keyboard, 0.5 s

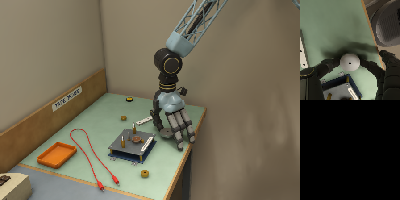R 56 589 943, 1 100 0, 65 -1 -76, 55, tips 0 -40 167, 30 94 176, 0 38 171, -30 95 176. Camera 610, -1 43 90, 100 2 0

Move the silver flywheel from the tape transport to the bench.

> a4 r51 s2 e2 z2 thumb 0 -3 3 index 0 8 -4 middle 0 3 1 ring 0 8 -4
